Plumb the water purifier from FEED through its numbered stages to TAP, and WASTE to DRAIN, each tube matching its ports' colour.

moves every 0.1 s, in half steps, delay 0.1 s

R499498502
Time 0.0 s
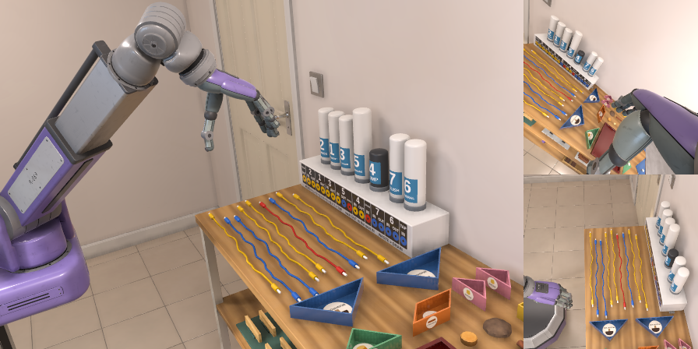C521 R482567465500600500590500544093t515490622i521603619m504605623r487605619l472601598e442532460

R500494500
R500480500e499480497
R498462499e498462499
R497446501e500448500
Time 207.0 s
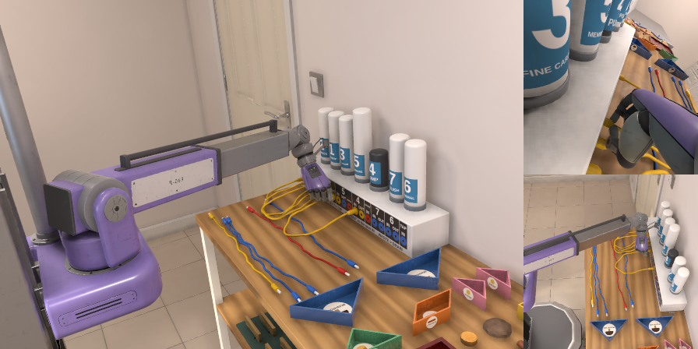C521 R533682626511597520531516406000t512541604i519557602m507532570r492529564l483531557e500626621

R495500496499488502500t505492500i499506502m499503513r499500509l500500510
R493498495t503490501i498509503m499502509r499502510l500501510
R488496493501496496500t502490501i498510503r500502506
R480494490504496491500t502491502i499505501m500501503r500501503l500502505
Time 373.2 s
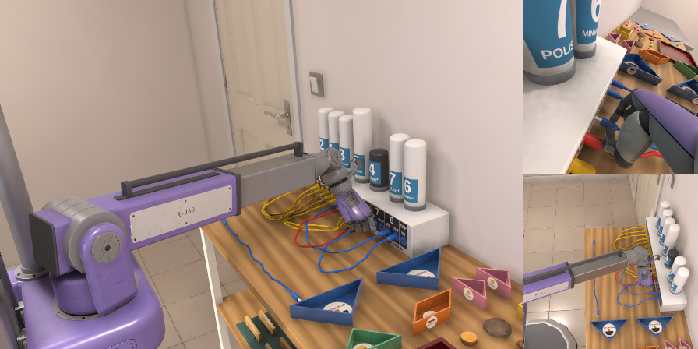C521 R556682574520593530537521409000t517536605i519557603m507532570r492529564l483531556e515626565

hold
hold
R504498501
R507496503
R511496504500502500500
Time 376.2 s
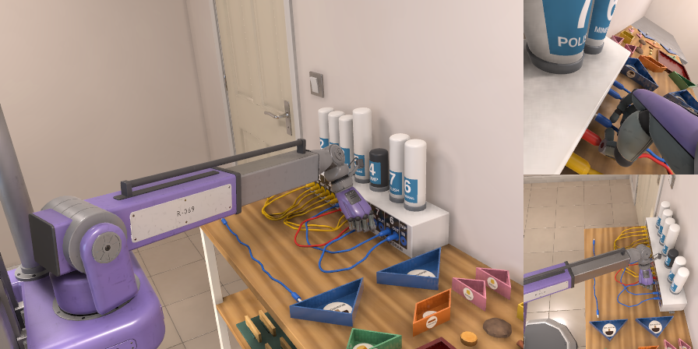C521 R554682574510597521541516410000t517534604i519558604m506536587r491531578l482532570e518625568

Rt500503500i500501500
Rt501503498i501495497m500500499r500500499
Rt502509494i503487493m500498496r500499496l501499497
Rt502511492i503486491
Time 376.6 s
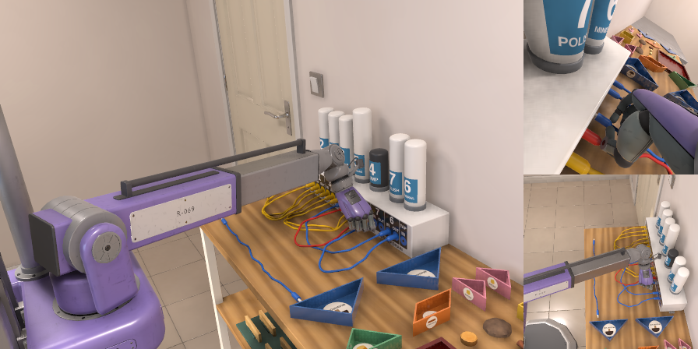C521 R554682574510597521541516410000t518536604i519556603m506536586r491531578l482532569e517625568

R506498500500502500500t502513492i503487492m500498496r500499496l502499496
R513498505500504500500t502517489i504485489m500498496r500499496l502500496
R520500510500508500500t502519487i504482487m500498496r500499496l502500496
R521500512500510500500t504522484i505480483m500499496r500499496l501499496
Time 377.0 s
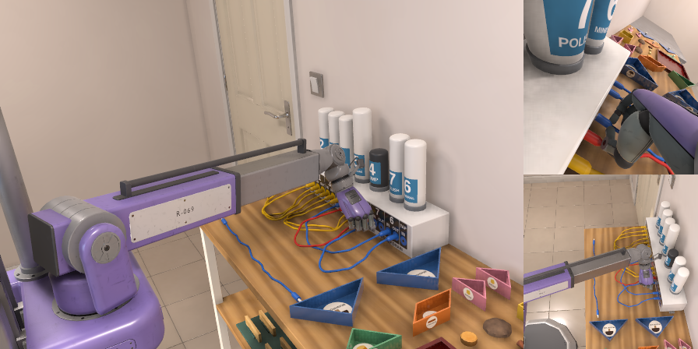C521 R555682574510597521539516409000t515537605i519556603m506533581r492530573l484531564e519626569

R522502515500512500500t506524481i506478481m501499496r500499496l500499496
R521502517500512500500t507526478i507476478m501499496r500499496l500499496
R520504514t507527477i506476477m500499496r500499496
Rm500499496r500499496l500500498
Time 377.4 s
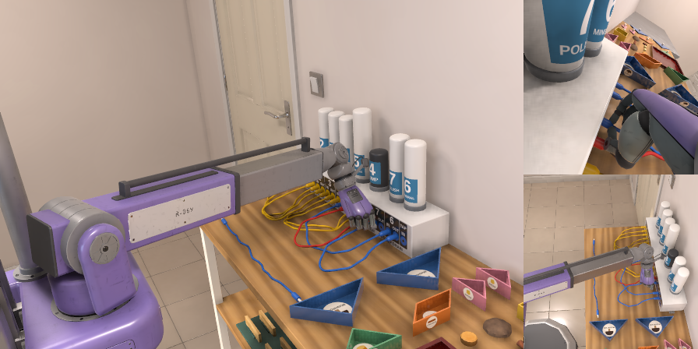C521 R556682575512597520532515406000t513538605i519556603m507532576r492529569l483530559e521626571

Ri507475476m500499496r500500496l500501498
R514502514
Rm500500497r500500497
R513502511t509525478i507475477m500501499
R507500505500492500500t507518484i505481484m500501502r500500501l500500502
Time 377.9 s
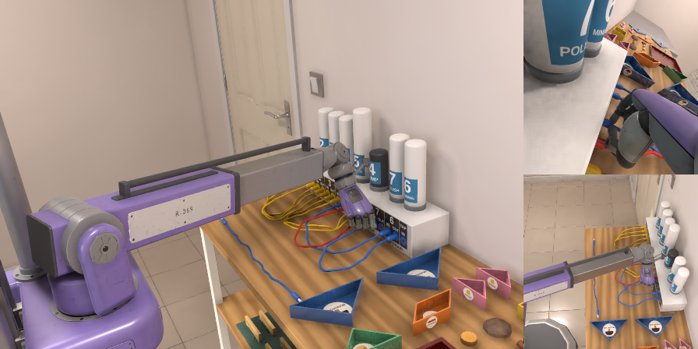C521 R556682575512597520531515406000t513539605i519557603m507531572r492528566l483531557e522626572

R499500497500488500500t505504494i501495496m499503510r500501506l500500509
R495498496500488500500t504494500i499507501m499502509r499503512l499501509
R493498497t503491501i499509502l499501511
R488496493501496496500t502490502i498510503m500501506
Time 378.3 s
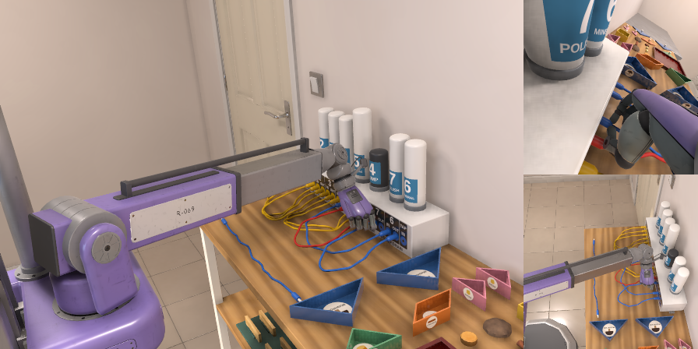C521 R556682574511597521536516408000t516537604i519559603m506534580r492530574l482531564e519625570

R480494490505496491500t502492502i499505502m500501505l500501505
R473492486507494488500t502495499i500501500r500500501
R471488485506494485500t501499499i500499500m500501503
R479490488t499502499m500501502
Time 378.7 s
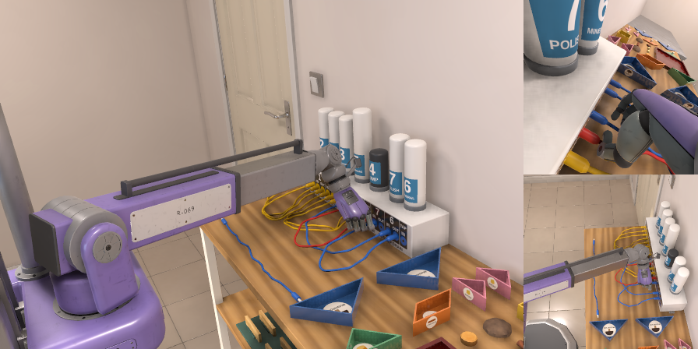C521 R553681573515596524539516409007t518528605i518566605m506535585r491531578l482532570e514625567

R488494491m500502502
Rm500501501
R499498497
hold
